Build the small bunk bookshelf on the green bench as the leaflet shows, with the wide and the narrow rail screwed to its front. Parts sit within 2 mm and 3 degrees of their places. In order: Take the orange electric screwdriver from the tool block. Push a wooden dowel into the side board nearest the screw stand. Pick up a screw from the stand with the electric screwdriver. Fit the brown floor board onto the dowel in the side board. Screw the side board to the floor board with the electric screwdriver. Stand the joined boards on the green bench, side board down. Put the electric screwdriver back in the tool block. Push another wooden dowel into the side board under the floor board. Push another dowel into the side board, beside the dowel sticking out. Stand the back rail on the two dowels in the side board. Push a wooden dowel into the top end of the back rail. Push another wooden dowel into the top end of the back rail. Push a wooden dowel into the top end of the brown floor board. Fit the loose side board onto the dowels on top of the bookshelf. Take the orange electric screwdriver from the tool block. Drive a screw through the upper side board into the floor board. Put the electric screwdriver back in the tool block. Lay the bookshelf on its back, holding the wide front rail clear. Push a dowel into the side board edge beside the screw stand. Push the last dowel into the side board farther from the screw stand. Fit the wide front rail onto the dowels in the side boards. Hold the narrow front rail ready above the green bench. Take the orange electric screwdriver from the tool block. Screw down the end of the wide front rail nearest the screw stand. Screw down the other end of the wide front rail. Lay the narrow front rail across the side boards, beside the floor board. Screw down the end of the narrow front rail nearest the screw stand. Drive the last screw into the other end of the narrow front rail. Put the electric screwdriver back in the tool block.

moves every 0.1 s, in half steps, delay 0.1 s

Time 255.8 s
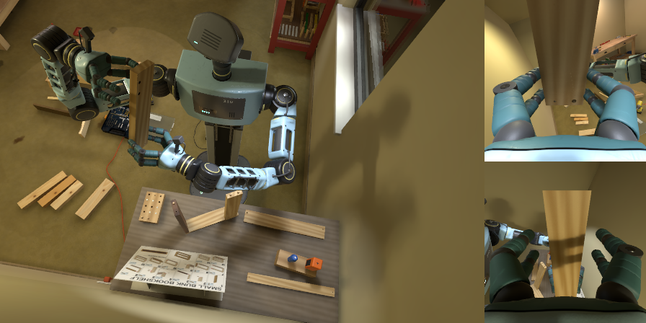C566 R442649361589508455461464415088t518448631i519552631m481552631r481448631e377718393 L440689345412493547542536583056t518534630i519462631m481462631r481535631e550733342

R532500489
R525500492
hold
hold
hold
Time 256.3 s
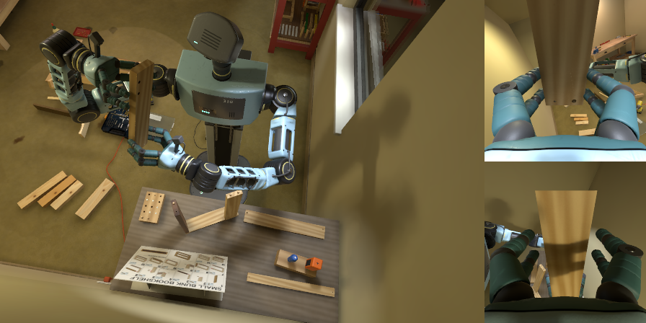C566 R446649359589508455460464416088t518448631i519552631m481552631r481448631e378717392 L440689345412493547542536583056t518534630i519462631m481462631r481535631e550733342

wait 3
R503500501
R501500502
hold
Lt501457482i499563458m499563458r499440459
R503498503
hold
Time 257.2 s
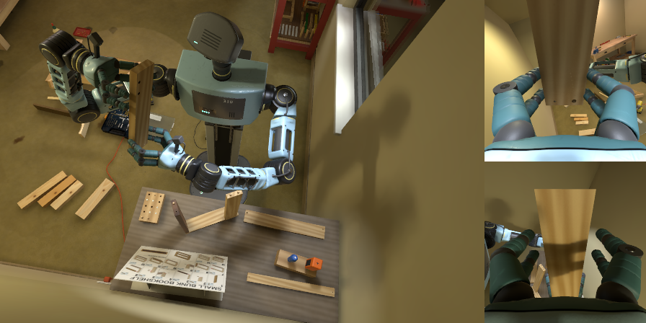C566 R445649359589508455460464416088t518448631i519552631m481552631r481448631e378718392 L440689345412493547542536583056t519534630i519462631m481463631r481535631e550733342

hold
Rt500505500i500495500m500495500r500505500
hold
Rt500505500i500495500m500495500r500505500
Rt500505500i500495500m500495500r500505500
Rt500505500i500495500m500495500r500505500
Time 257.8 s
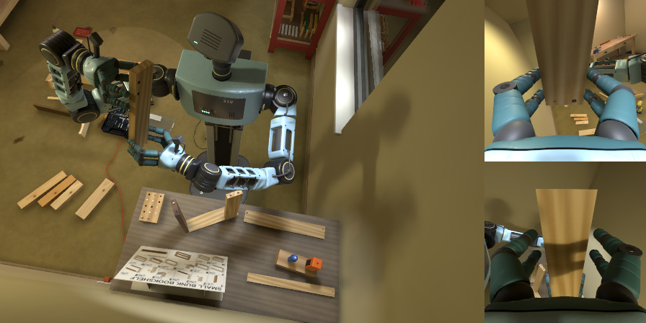C566 R446649358589508455460464416076t518454631i519547631m481546631r481454631e378718392 L440689345412493547542536583056t519534630i519462631m481463631r481535631e550733342

Rt500505500i500495500m500495500r500505500
Rt500505500i500495500m500495500r500505500
Rt500505500i500495500m500495500r500505500
Rt500505500i500495500m500495500r500505500
Rt500505500i500495500m500495500r500505500
